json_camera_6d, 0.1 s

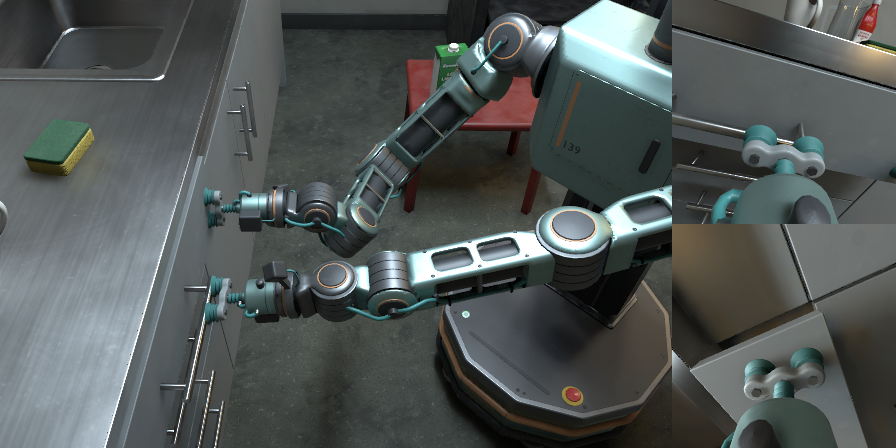R -222 -26 1037, -100 1 1, 1 79 62, 0. L -187 112 886, -99 8 13, 3 -74 68, 40. Camera 766, -1 -67 -74
{"right": {"position": [-0.222, -0.026, 1.037], "rotation": [-0.001, -0.615, 0.788, 0.014, 0.788, 0.615], "gripper": 0.000}, "left": {"position": [-0.187, 0.112, 0.886], "rotation": [-0.154, -0.671, -0.725, 0.028, -0.737, 0.676], "gripper": 0.040}}

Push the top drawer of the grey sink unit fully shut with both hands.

{"right": {"position": [-0.241, -0.025, 1.039], "rotation": [0.033, -0.622, 0.782, 0.017, 0.783, 0.622], "gripper": 0.000}, "left": {"position": [-0.188, 0.113, 0.888], "rotation": [-0.156, -0.672, -0.724, 0.030, -0.736, 0.677], "gripper": 0.040}}
